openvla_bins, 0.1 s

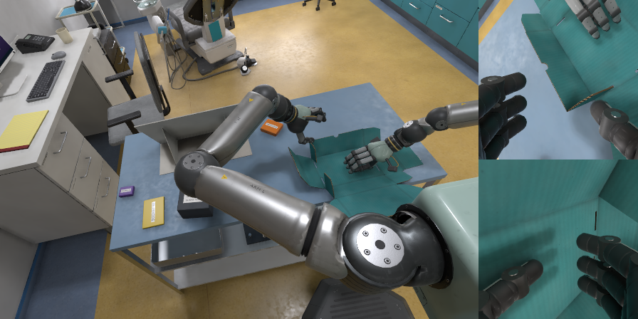R 444 32 1001, -64 54 55, -75 -29 -59, 31, tips 0 -24 143, 23 26 146, 0 25 147, -23 26 147. L 265 -109 916, 70 21 68, -29 96 0, 60, tips 0 40 145, 23 -38 147, 0 -38 147, -23 -38 147. Base. Camera 893, -13 -61 -78

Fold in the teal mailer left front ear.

128 128 128 128 128 128 140 128 127 128 128 128 128 128 128 128 128 128 128 132 127 131 117 121 122 130 128 128 128 128 128 128 128 128 128 128 128 128 128 128 128
